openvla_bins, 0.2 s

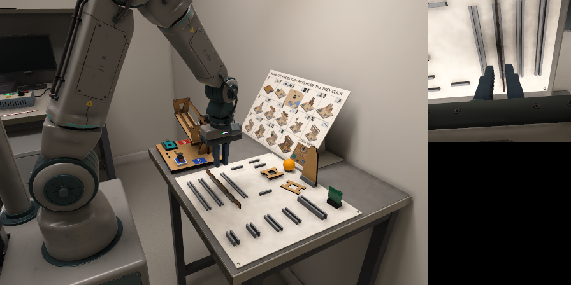R 20 58 840, 0 89 45, -90 20 -39, 16. Base. Camera 1370, -1 -90 -43

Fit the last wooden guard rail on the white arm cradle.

130 148 131 125 129 128 37 128 128 128
